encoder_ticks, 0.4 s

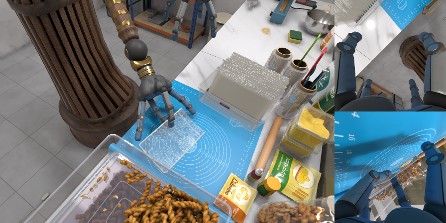R joints -73 37 118 69 -43 1 -6, 709 -236 795, 75 -38 -54, 55 -9 83, 0, tips 0 -8 179, 115 0 177, 0 9 180, -126 0 173. L joints 49 39 -92 103 39 -98 142, 576 115 965, 0 0 -100, 0 -100 0, 195, tips 0 110 179, 110 0 179, 0 -110 179, -110 0 179. Torso joints 593. Camera 886 -582 1354, -29 54 -79, 85 53 5
1215,2471,3395,2838,1553,2058,1985,0,0,-8,179,115,0,177,0,9,180,-126,0,173,2600,2488,996,3220,2493,927,3659,195,0,110,179,110,0,179,0,-110,179,-110,0,179,593

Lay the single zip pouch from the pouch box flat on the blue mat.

1220,2473,3394,2833,1551,2061,1983,0,0,3,173,117,0,176,0,-8,169,-130,0,170,2600,2488,996,3220,2493,927,3659,195,0,110,179,110,0,179,0,-110,179,-110,0,179,593
